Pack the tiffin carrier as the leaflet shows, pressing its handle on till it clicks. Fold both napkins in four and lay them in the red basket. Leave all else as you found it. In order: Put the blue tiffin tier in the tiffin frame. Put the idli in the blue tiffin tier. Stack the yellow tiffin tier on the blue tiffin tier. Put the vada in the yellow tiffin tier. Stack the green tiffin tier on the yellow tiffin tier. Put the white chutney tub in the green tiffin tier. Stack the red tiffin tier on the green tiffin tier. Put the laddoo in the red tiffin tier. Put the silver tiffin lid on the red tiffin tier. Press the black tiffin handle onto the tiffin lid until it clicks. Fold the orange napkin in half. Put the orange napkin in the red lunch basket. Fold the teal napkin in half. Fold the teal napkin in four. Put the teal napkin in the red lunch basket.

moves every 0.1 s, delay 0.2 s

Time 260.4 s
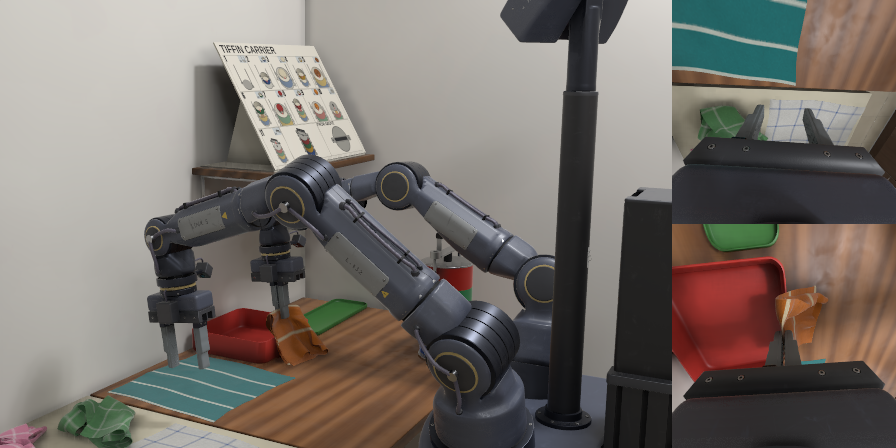C510 R467639702508600495587491451002e532562672 L434633607512599493587486453056e487549566

R485505509505500508500
R485505509505500508500
R484506509504500507500
R485507509504500507500
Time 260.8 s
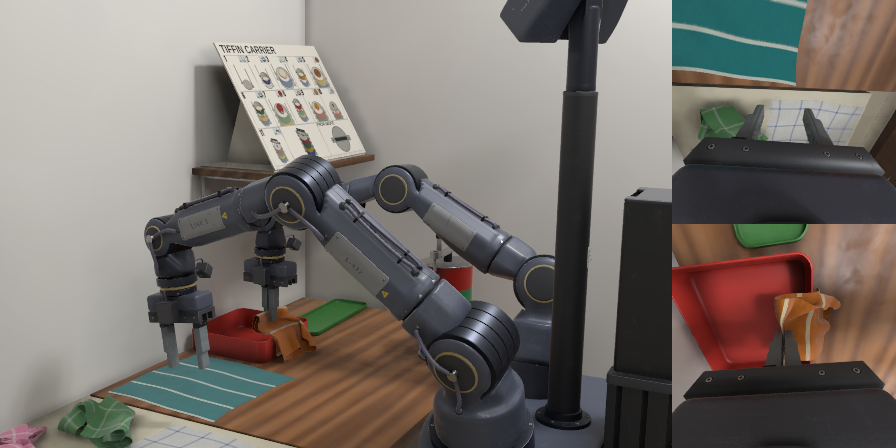C510 R461642706497600501587503451002e531563673 L434633607512599493587486453056e487549566

R486508508504500507500
R487508507504500507500
R487508508503500507500
R486508508503500506500
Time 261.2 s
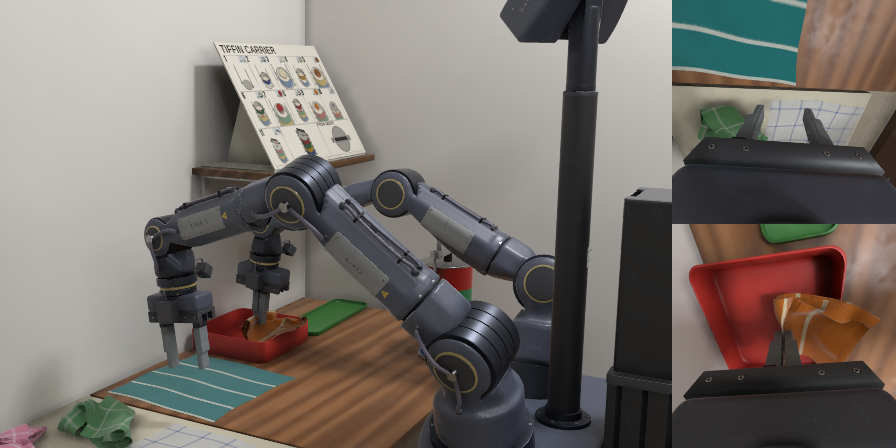C510 R454645710488599507586514452002e530566673 L434633607512599493587486453056e487549566

R486509507504500506500
R487509506504500507500
R487509507504500508500
R488509507504500507500
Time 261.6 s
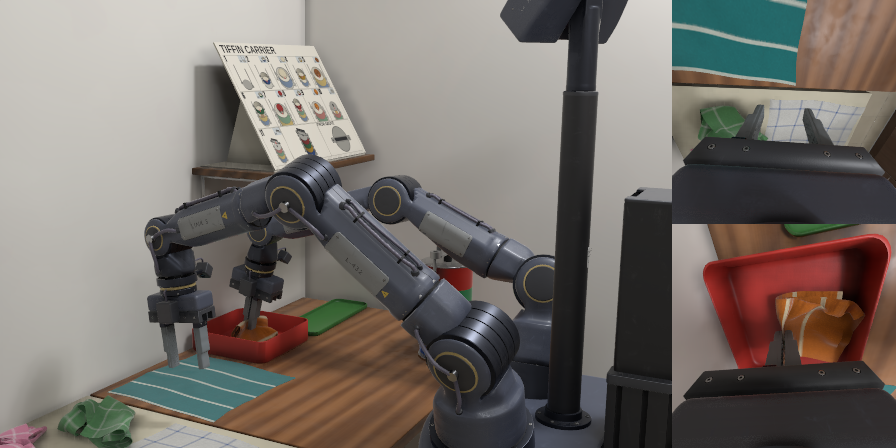C510 R448649713479597512585524453002e528569674 L434633607512599493587486453056e487549566

R489509506504500506500
R492506505503500505500
R495504504502500504500
R497503502501500503500
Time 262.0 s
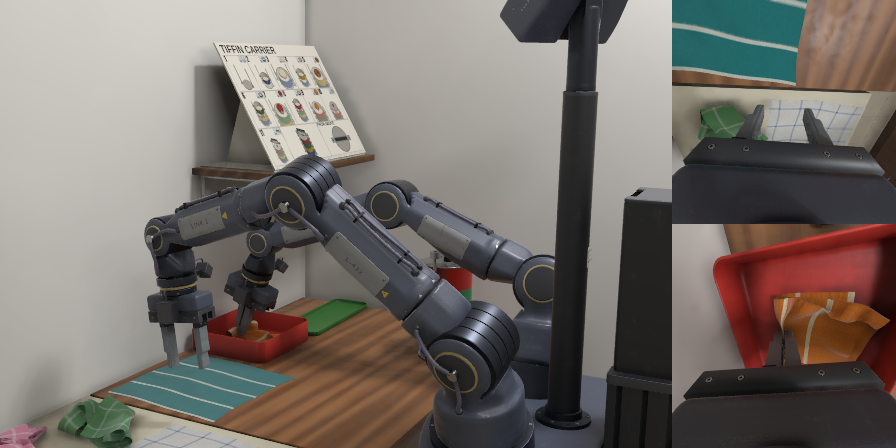C510 R443653716470594516582534454002e527572674 L434633607512599493587486453056e487549566

R499502501501500502500
R500500500
hold
hold
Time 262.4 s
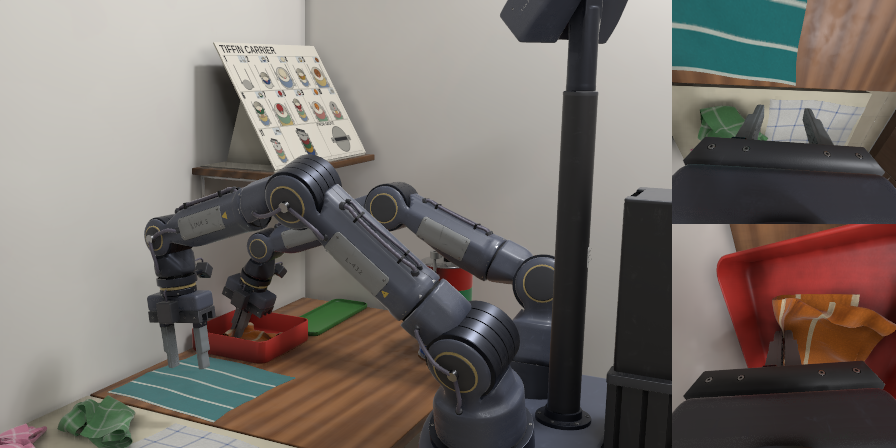C510 R441654717467593518581538455002e527572674 L434633607512599493587486453056e487549566

R500499500500500500510
R499499501500500500514
R498498502500499501500
R498497502501499501520
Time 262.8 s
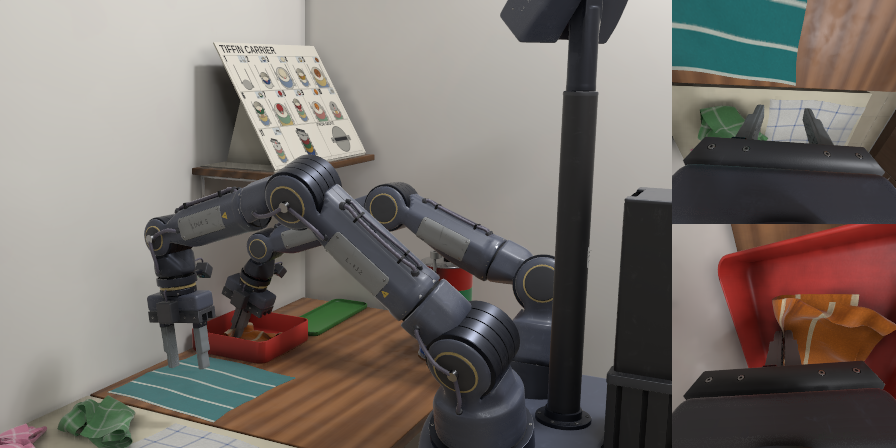C510 R441654717467593518581537455002e527573674 L434633607512599493587486453056e487549566

R498496501
R498497500
hold
hold
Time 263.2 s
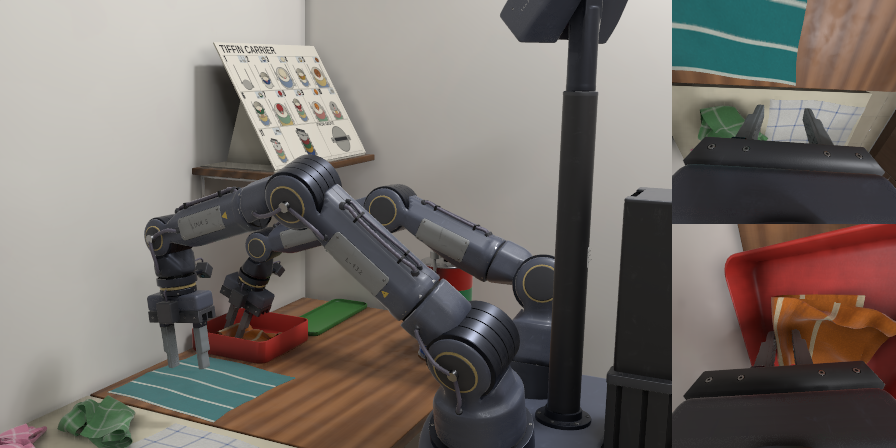C510 R440653718466592519581539456022e527573674 L434633607512599493587486453056e487549566

hold
R500498500501500502500
R498496502
R495494503502500503500
R493493504502500504500
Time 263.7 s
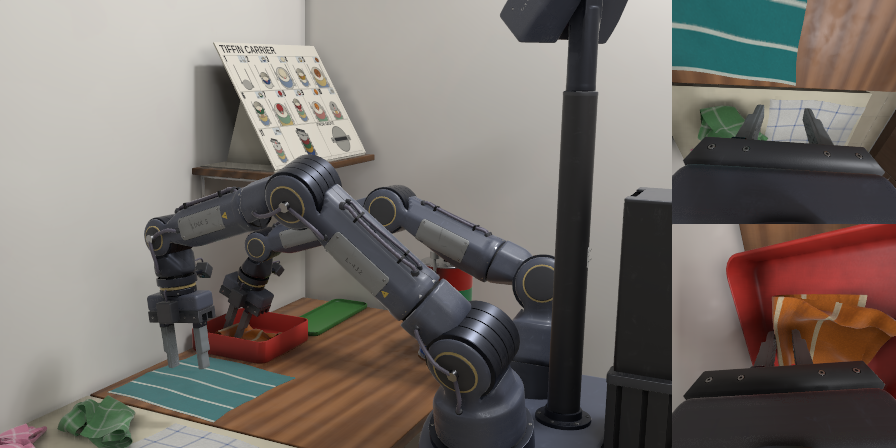C510 R439653718465592519581540456022e527573674 L434633607512599493587486453056e487549566

R494490503502500505500
R496488503502501504500
R498486501502500503500
R501487499501500502500
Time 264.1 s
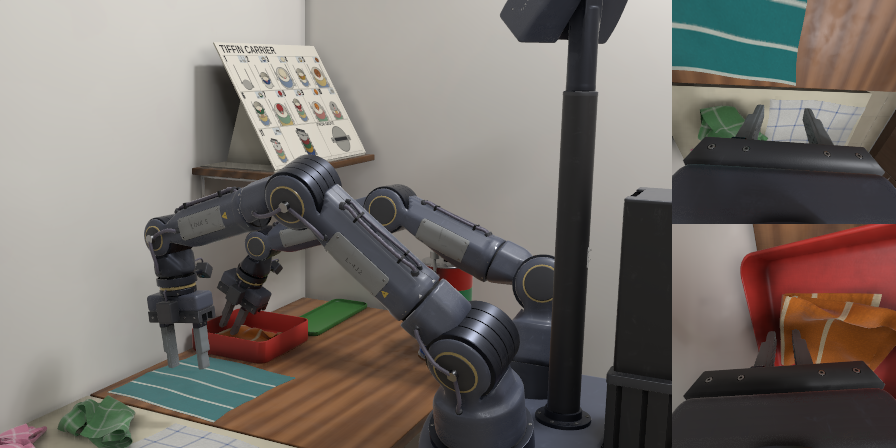C510 R436650720460589521578545457022e527572674 L434633607512599493587486453056e487549566

R502486499501500502500
R503485499501500502500
R505487497
R506487496500500501500
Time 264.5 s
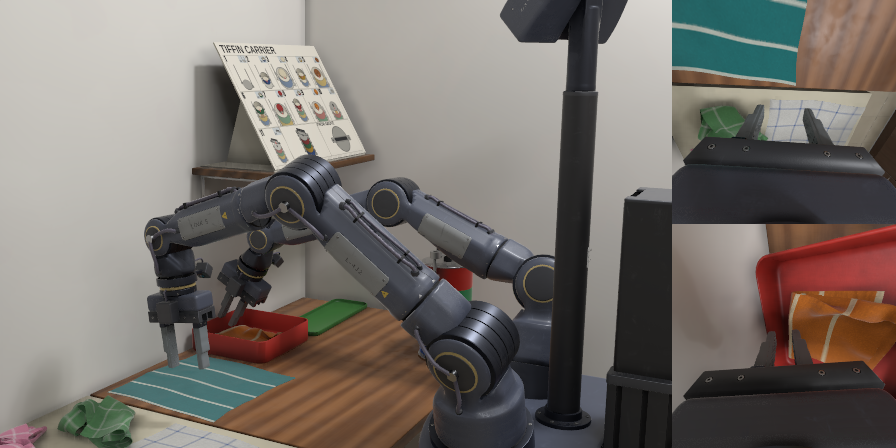C510 R436645720458588523577548458022e529568673 L434633607512599493587486453056e487549566

R507489495
R508489495
R509490494
R509489494501500501500
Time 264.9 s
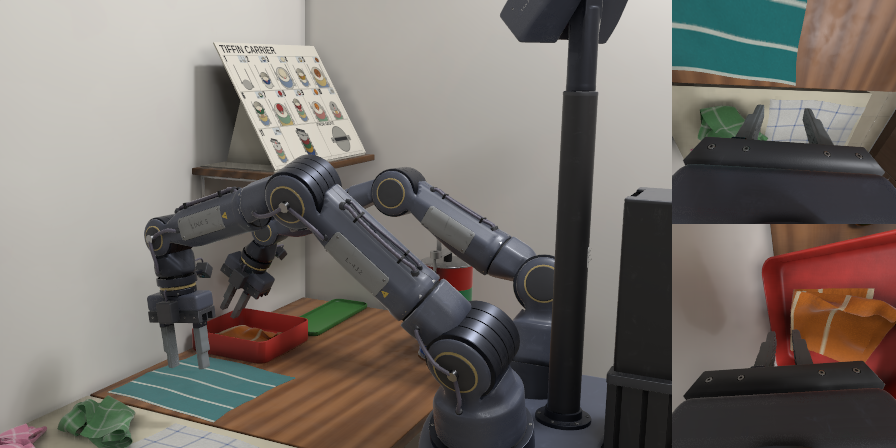C510 R438640718457587523576549458022e531562672 L434633607512599493587486453056e487549566

R509490494
R508490494
R507491495
R507491495
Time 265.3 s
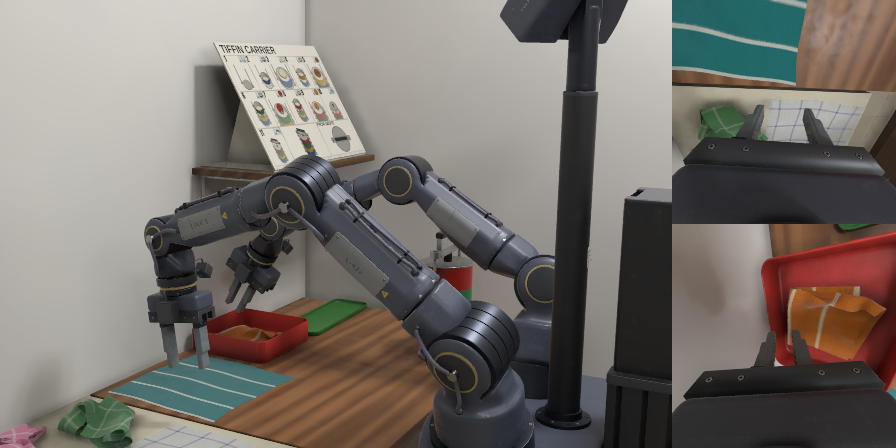C510 R442636716456586524576550458022e534556670 L434633607512599493587486453056e487549566

R506493497
R504495498
hold
hold
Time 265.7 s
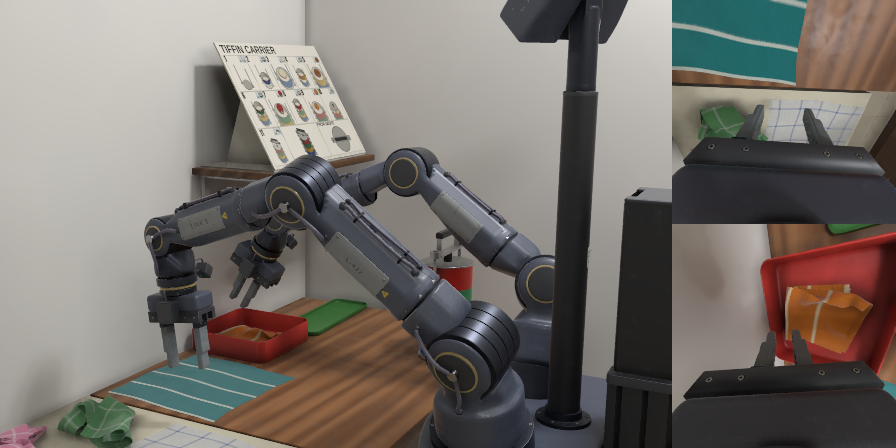C510 R444633714456586524576550458022e536553669 L434633607512599493587486453056e487549566

R501499499
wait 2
R501500496 L500500502
R502501491499500498505 L498501504501501501500
R503502484498500496500 L497503508
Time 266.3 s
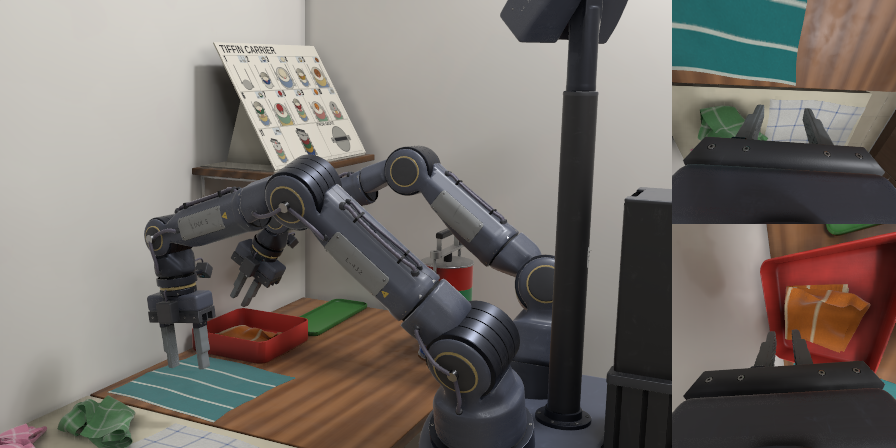C510 R444633714456587524576550458022e536553669 L434633607512599493587486453056e487549566

R504503479497501495510e497501495 L495504510501501502500
R504506473496501494500 L493505513501501502500
R504506469495501493505 L492506515502501503500
R504506468495500492500 L492507516
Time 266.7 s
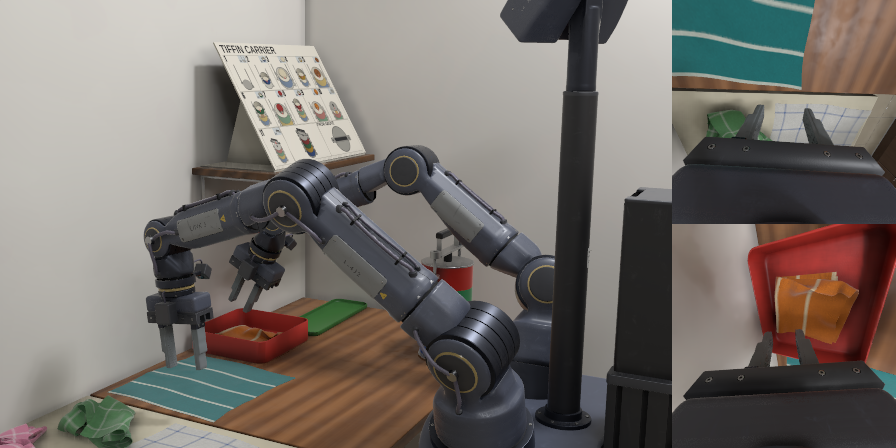C510 R445635706462590521579543456032e535553666 L432635611510599494587488451056e485552569

R505506468496500492505 L492506516502500503500
R504507469495501491500 L491506517502501503500
R503507470495501491505 L491506516502501503500
R502507472494501490500 L492507517501501502500
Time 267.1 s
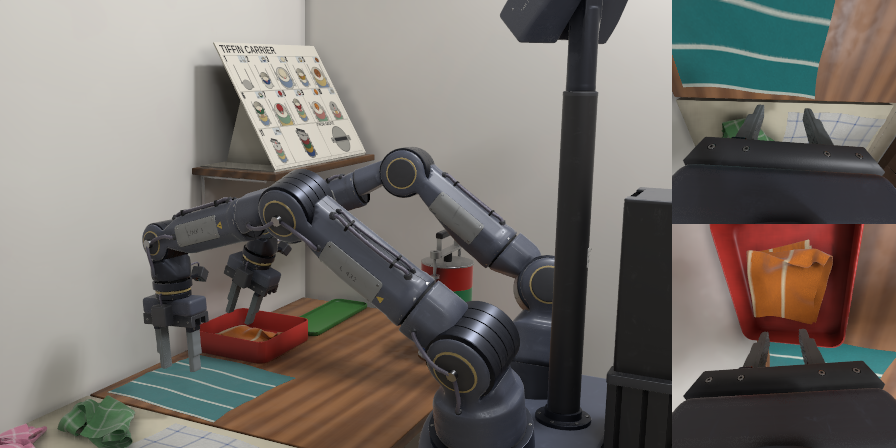C510 R446638693473595515583531453042e532554661 L428638618506600496586493450056e484556573

R502506473494501490504 L492506516501501503500
R501506473494501490500 L492506517502501503500
R500506474494501490504 L492505515502501503500
R500505477495501491500 L493505513
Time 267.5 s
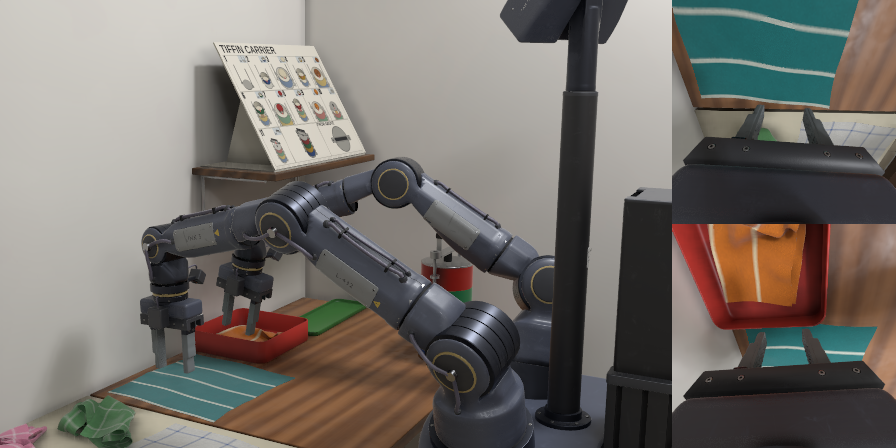C510 R447641682487599507585515450051e527560658 L424641625503600498586497449056e482562578

R501504482496500493500 L494504511501500502500
R501503487497500495500 L497503508
R501501492498500497500 L499501505501500501500
R501501496499500498500 L500500503
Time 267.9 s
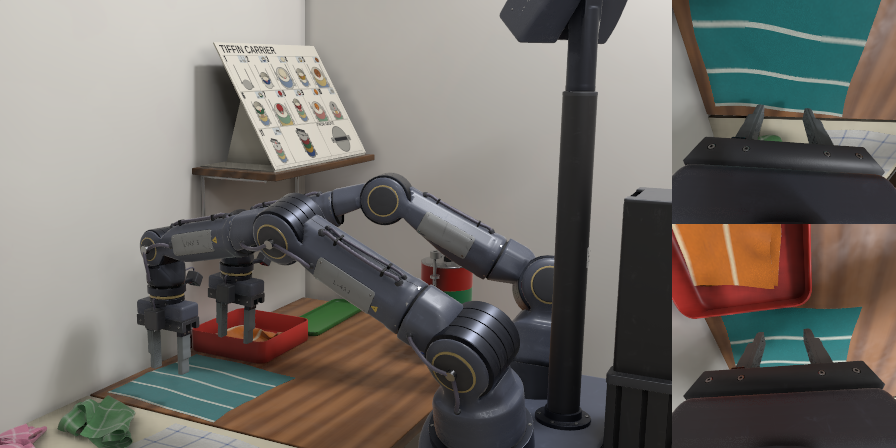C510 R446643674498600501586503449055e523566656 L421643630501600500586499448056e481566582

hold
hold
hold
R502502500 L501502499
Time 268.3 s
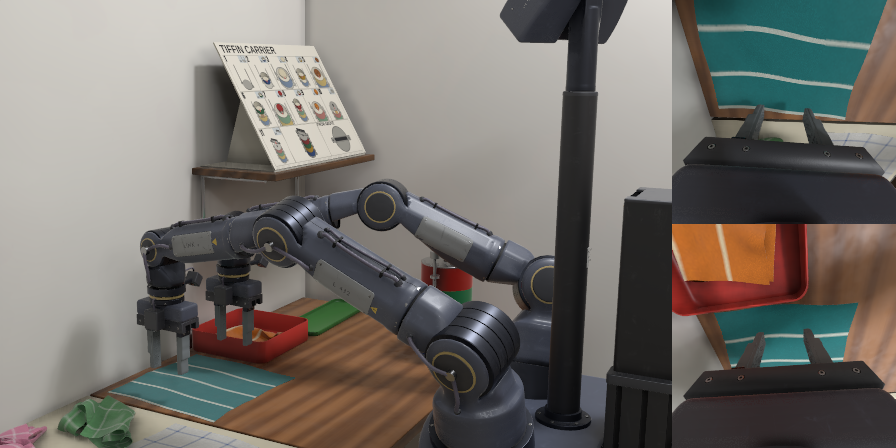C510 R446643673500600500586500449055e522568656 L421643631500600500586500448056e481567582

R502505499 L501505499
R502509499 L501510499
R501513499 L501513500
R502517500 L501517500
R502519500499501500500 L501519499500501501500
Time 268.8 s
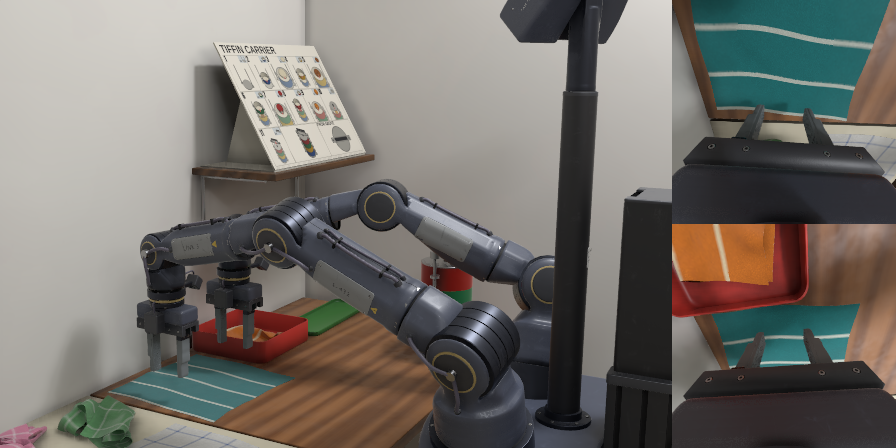C510 R447646673500600500586500449055e521569656 L421646630500600500586500448056e480569582

R502517500 L502518499
R501514499 L502514499
R502510499 L501510500
R502506500 L501506500
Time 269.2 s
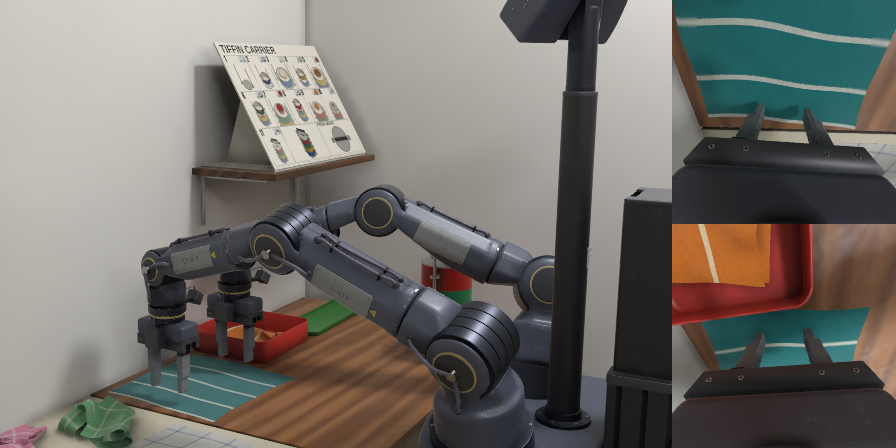C510 R447653673500600500585500448055e520572656 L421654630500600500585500448056e479571583

L501502500
R501500500
hold
hold
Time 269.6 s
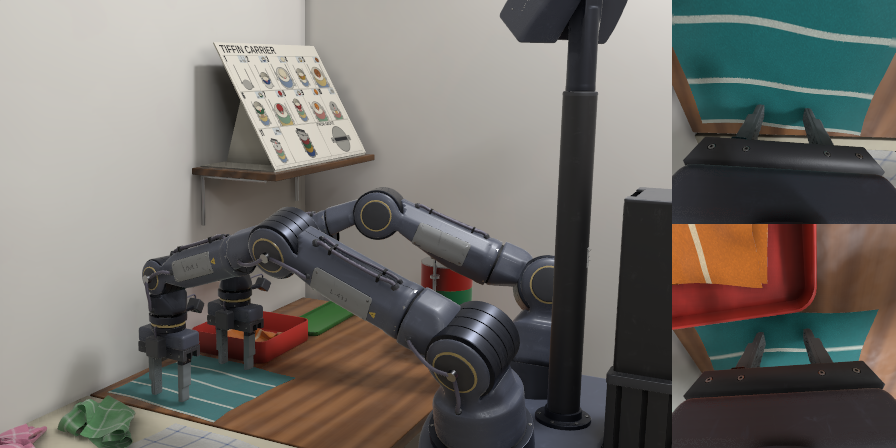C510 R447656673500600500585500448055e520573657 L421656630500600500585500448056e479572583

hold
R502501500 L501500500
R501502500 L501502500
R501503500 L501503500
R501503499 L501503499
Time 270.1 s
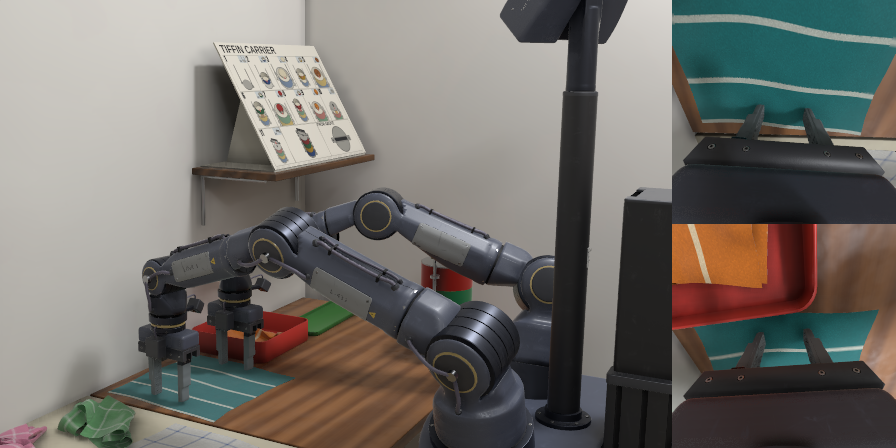C510 R447656673500600500585500448055e520573657 L421657630500600500585500448056e479572583

R502503499 L501502499
R501503500 L502502499
R501503500 L502502500
R501504500 L501503500
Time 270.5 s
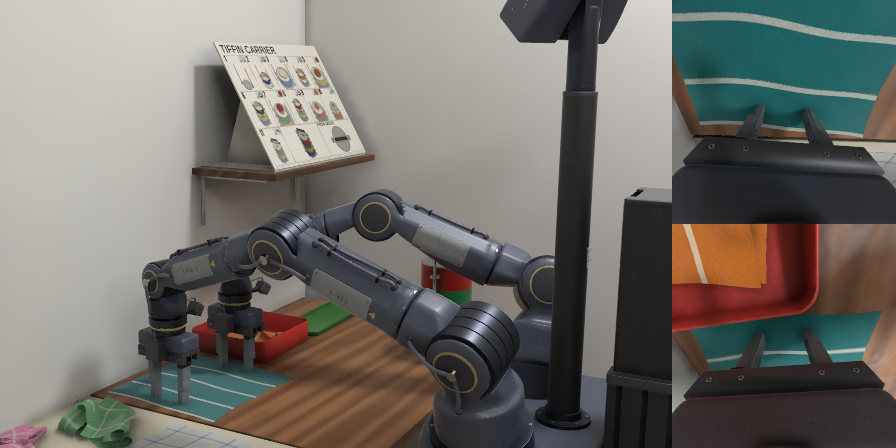C510 R447658672500600500585500448055e520573657 L421658630500600500585500448056e479572583

L501503500
R501503500
hold
hold
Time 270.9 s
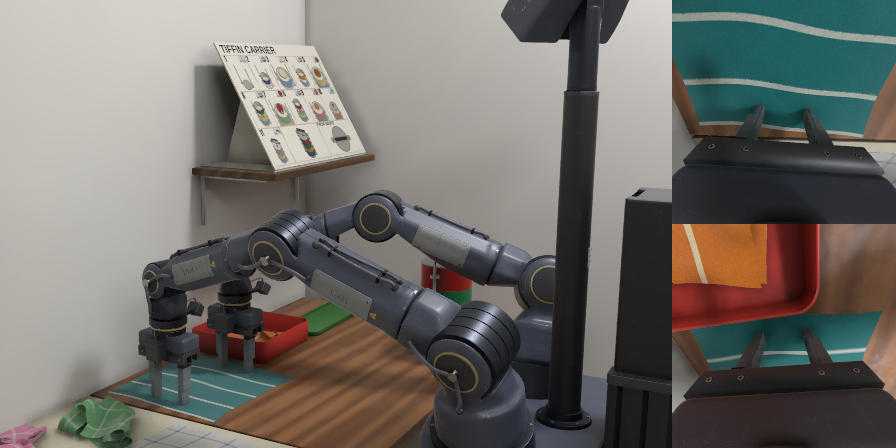C510 R447658673500600500585500448055e520574657 L421658630500600500585500448056e478573583

hold
R501503500500500500496 L501503500500500500496
hold
R501502500 L501503500500500500496
hold
L501502500
hold
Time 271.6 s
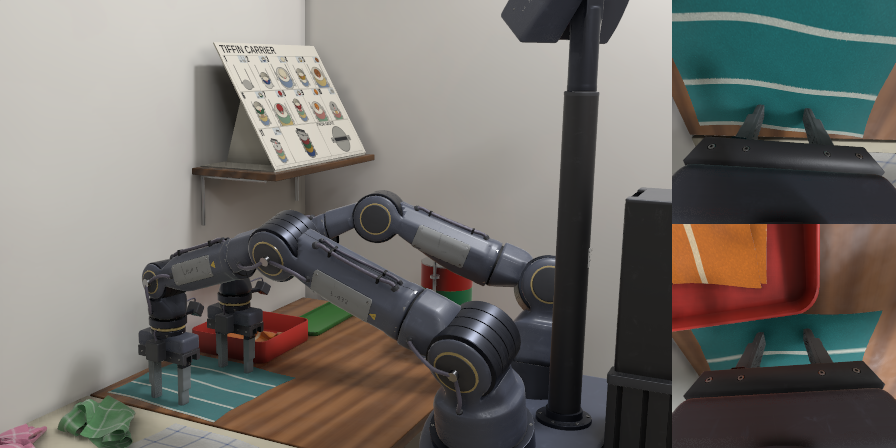C510 R447658673500600500585500448053e520574657 L421658630500600500585500448054e478573583

R502502500500500500496 L502502499501500500495
hold
L502503500500500500500
hold
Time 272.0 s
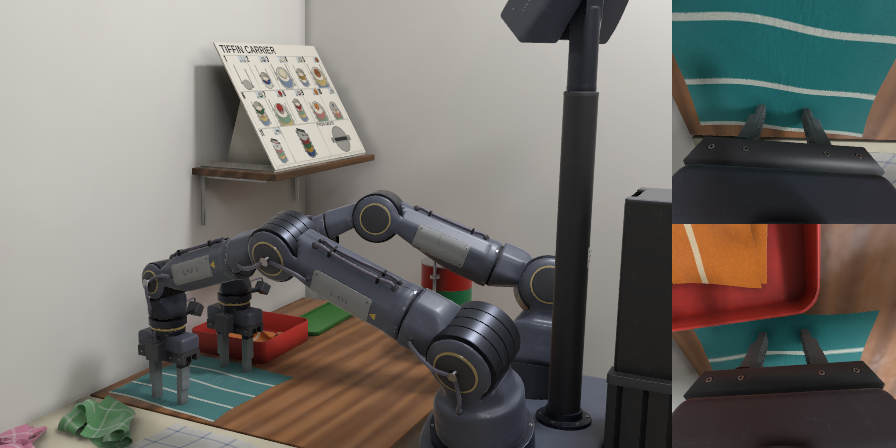C510 R447658673500600500585500448048e520574657 L421658630500600501585500448052e478573583

hold
L501502499
R501503500500500500495 L501502499500500500495
hold
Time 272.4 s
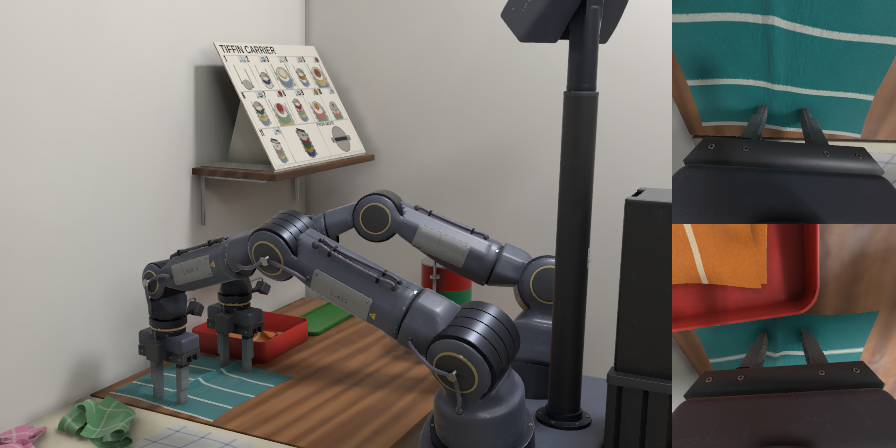C510 R447658673500600500585500448048e520574657 L421658630500600500585500448047e478573583

L501503500
R502502500
hold
hold
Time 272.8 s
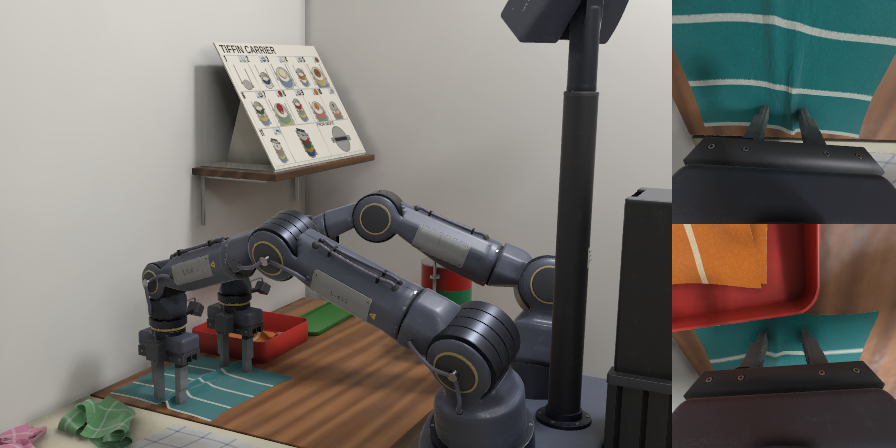C510 R447658673500600500585500448043e520574657 L421658630500600500585500448042e478573583

R501503500500500500496 L501502500500500500496
hold
hold
R501502500 L501503500
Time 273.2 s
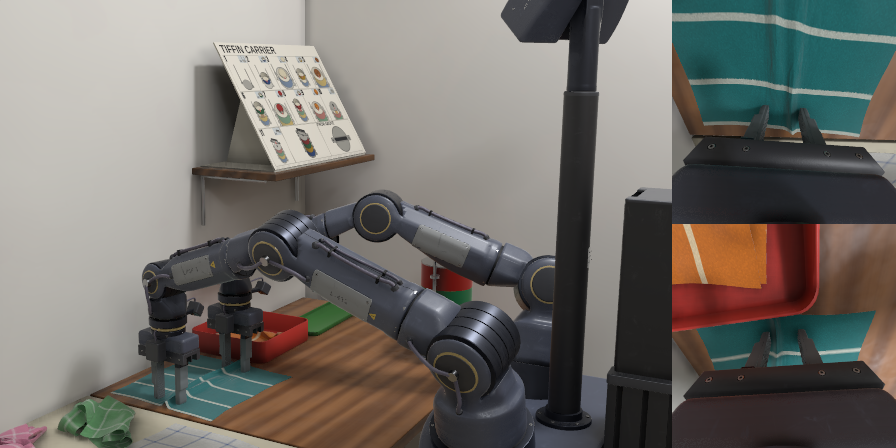C510 R447658673500600500585500448039e520574657 L421658630500600500585500448042e478573583

hold
hold
R501503500500500500496 L502503499500500500495
hold
R501502500500500500496
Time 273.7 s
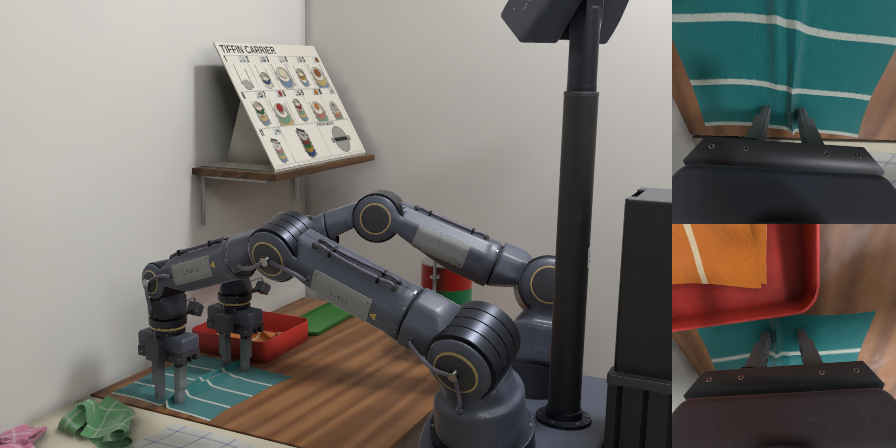C510 R447658673500600500585500448039e520574657 L421658630500600500585500448034e478573583

hold
hold
hold
R502503500500500500495 L501502499500500500496
hold
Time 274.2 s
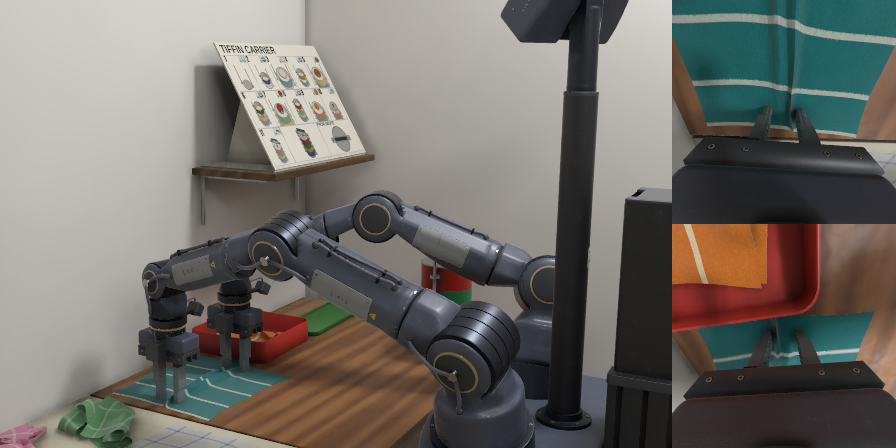C510 R447658673500600500585500448035e520574657 L421658630500600500585500448033e478573583

R502502500 L501503500
hold
hold
L502503499
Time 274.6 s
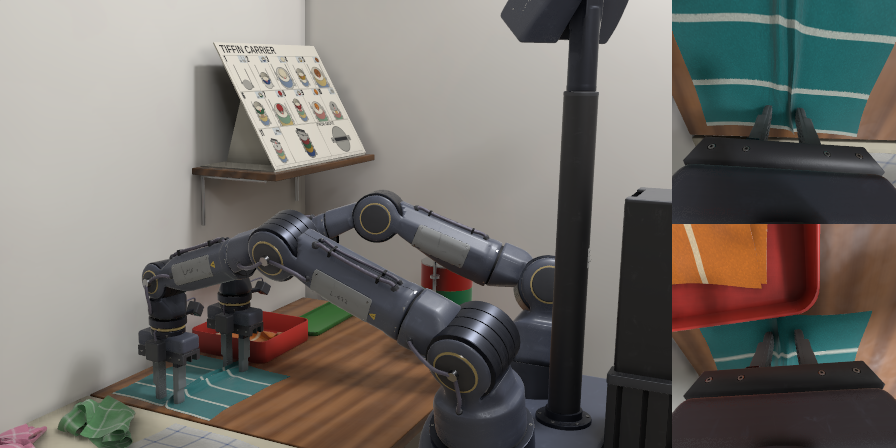C510 R447658673500600500585500448030e520574657 L421658631500600500585500448030e478573583

R501503500500500500496 L502503499500500500496
hold
hold
L501502500
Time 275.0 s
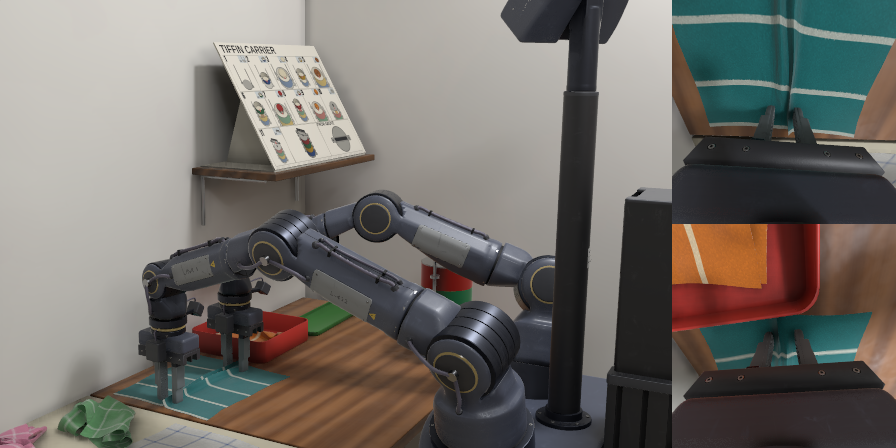C510 R447658673500600500585500448030e520574657 L421658630500600500585500448026e478573583

hold
R502502500
R502502500500500500495 L501503499500500500495
hold
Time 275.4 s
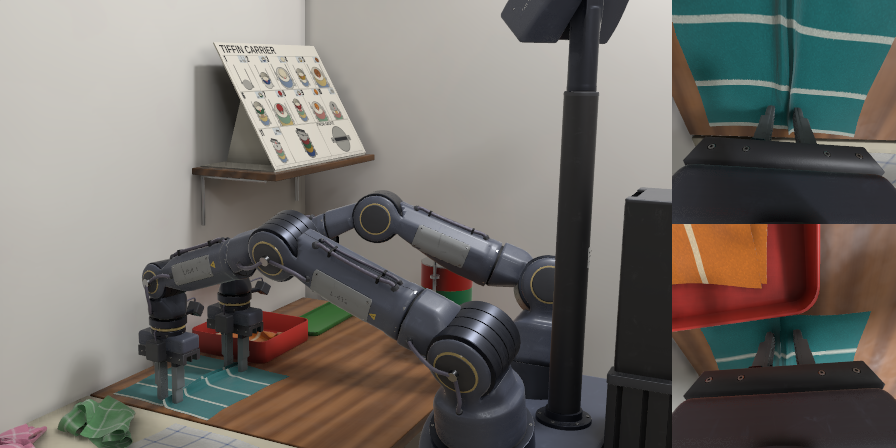C510 R447658673500600500585500448026e520574657 L421658630500600500585500448026e478573583

hold
R501503500
hold
L502502499
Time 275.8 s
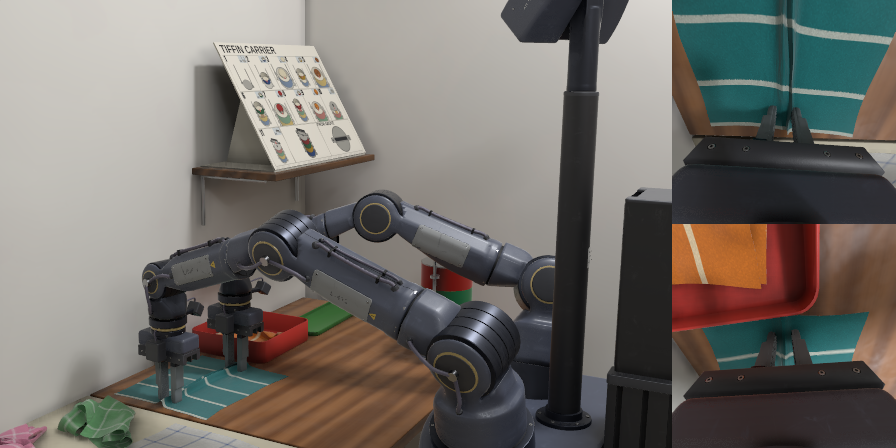C510 R447658673500600500585500448021e520574656 L421658630500600500585500448021e478573583

R501503500500500500496 L502502499500500500496
L501503500
hold
R501502500
hold
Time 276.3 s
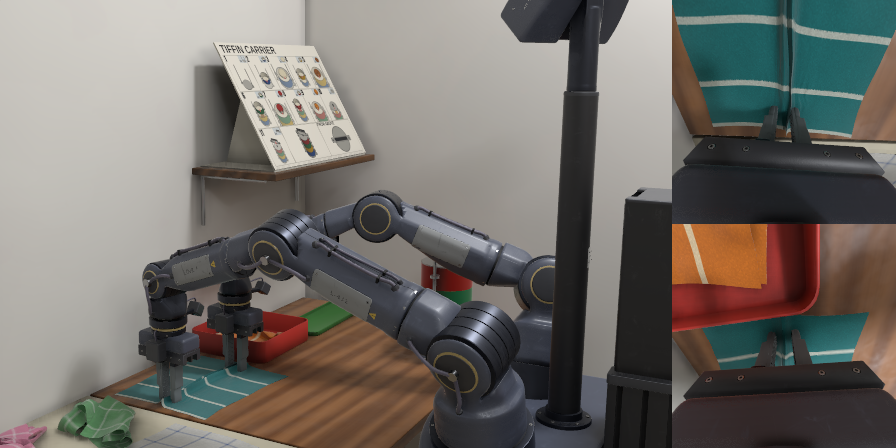C510 R447658673500600500585500448021e519574656 L421658631500600500585501448017e478573583

hold
R502503500500500500495 L502502499500500500495
hold
hold
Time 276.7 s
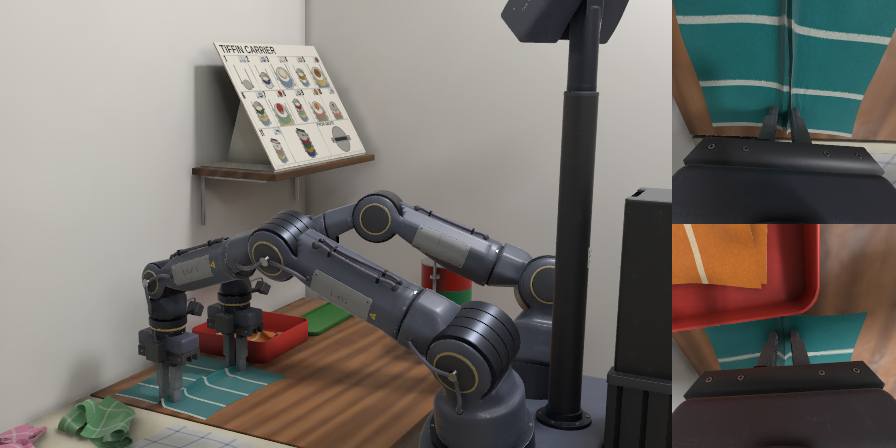C510 R447658673500600500585500448013e520574656 L421658630500600500585500448017e478573583

R501502500 L501503499
hold
hold
R502503500500500500497 L501503500500500500497
